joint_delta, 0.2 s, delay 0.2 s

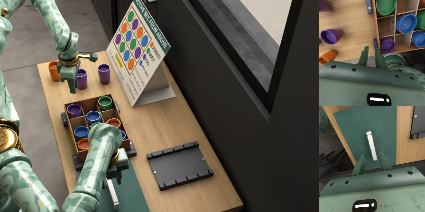R joints 110 84 -89 136 -125 113 -67, 388 -342 115, 1 -1 -100, 99 -15 1, 40. L joints 132 29 -110 122 130 -86 80, 432 92 129, 0 -1 -100, -53 -85 1, 20. Torso joints 169. Base. Camera 132 -1102 1258, 34 61 -71, 88 -47 2

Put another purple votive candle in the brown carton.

R500499500500499501500500 L474641497477495430288500 B500500500
